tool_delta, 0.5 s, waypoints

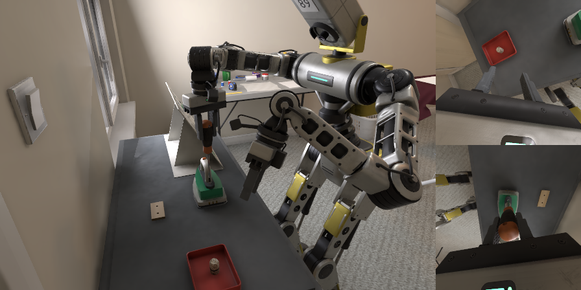R -46 324 757, 0 100 0, -86 0 -52, 33. L 56 381 548, -37 91 -18, 36 32 88, 54. Base. Camera 574, -2 43 90, 100 4 0

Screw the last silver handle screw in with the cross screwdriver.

R499498499501500377468 L500500500 B500500500
